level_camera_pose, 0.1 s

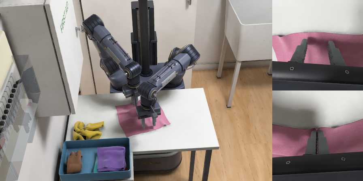R -71 1275 1343, 0 100 0, 91 0 40, 2. L 0 1256 1161, 0 100 0, -97 0 -23, 42. Base. Camera 2169, -3 66 75, 100 5 0
R482819586500600500591500540002 L500814540500600500403500477042 B500500500

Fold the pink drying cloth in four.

R482819586500600500591500541000 L500815540500600500403500476042
